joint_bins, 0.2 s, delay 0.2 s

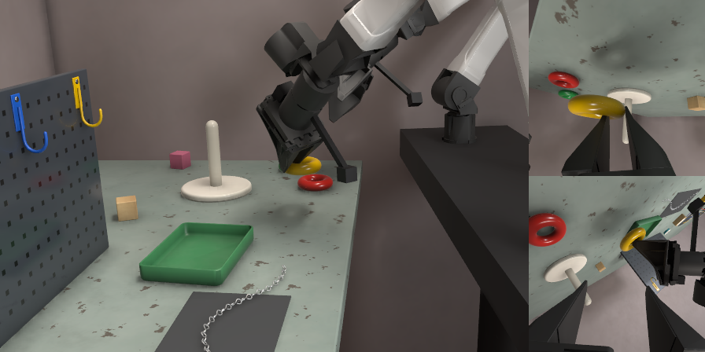R joints 12 -35 154 2 67 33, 318 -154 964, 69 55 -47, -16 75 64, 75. L joints 36 18 115 0 72 -3, 408 -11 895, 39 -65 -65, 77 62 -16, 21. Camera 381 998 1168, 7 -96 -28, -100 -6 -5

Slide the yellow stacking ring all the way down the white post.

142 142 127 110 131 91 255 130 125 116 144 124 122 36
